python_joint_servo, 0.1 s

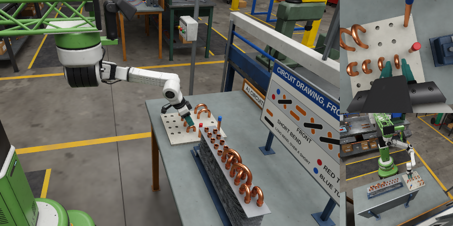R joints -85 67 101 103 -53 -59 -25, 795 185 66, 47 0 -88, 0 -100 0, 29. Torso joints 488. Base. Camera 425 -890 856, 20 81 -55, 97 -22 2
arm.servo_j([-1.476, 1.164, 1.769, 1.795, -0.927, -1.031, -0.442])
arm.gripper.move(0.029)
torso.move(0.488)
base.move(0.000, 0.000, 0.000)

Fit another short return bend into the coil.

arm.servo_j([-1.473, 1.159, 1.771, 1.786, -0.923, -1.026, -0.439])
